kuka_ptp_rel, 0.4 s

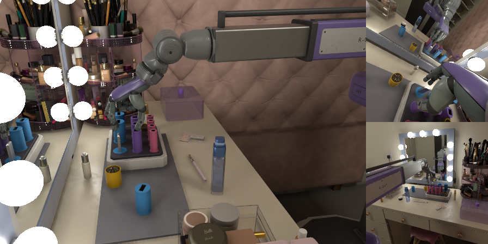R joints -3 89 220 -11 -53 19, 862 32 136, 0 0 -100, 98 -20 0, 43, tips 15 18 122, 24 77 123, 6 77 123, -8 31 78, -18 32 70. Torso joints 612. Camera 816 745 447, -13 -91 -40, -99 14 0

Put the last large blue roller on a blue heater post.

PTP_REL {A1 -6.35, A2 -1.86, A3 -6.3, A4 -0.86, A5 1.75, A6 1.59}
GRIP(43.8)
